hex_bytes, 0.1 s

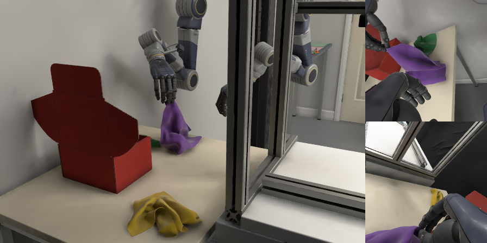R -53 356 1217, 6 99 -16, 36 -17 -92, 0, tips 15 41 122, 20 55 125, 4 56 124, -12 52 122, -28 54 109. L 166 427 1281, 1 100 1, 100 -1 8, 36, tips 15 -21 124, 21 -72 125, 4 -72 125, -12 -73 122, -28 -75 110. Base. Camera 549, -1 34 94, 100 3 0

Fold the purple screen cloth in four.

80181C7E17FA7FB818FFF800800800800800800800800800800800800800800800800800800800800800A1F800800800800800800800800800800800800800800800800800800
